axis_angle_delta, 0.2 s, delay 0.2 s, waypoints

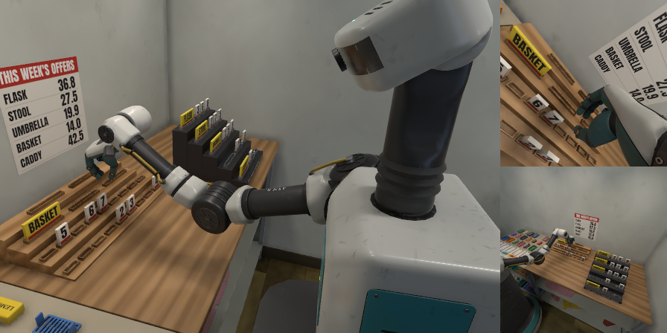R 706 -370 148, 8 -23 -97, 99 11 6, 19, tips 15 30 124, 24 63 125, 7 64 125, -10 40 66, -21 39 60. Base. Camera 142 340 619, 17 -88 -44, -97 -23 9

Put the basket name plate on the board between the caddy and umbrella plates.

position: 1.5 2.4 2.0; gripper: 1.9; thumb: 0.0 0.0 0.0; ring: 0.0 0.1 -0.1; little: 0.0 0.0 0.0
base: 0.0 -0.1 0.0
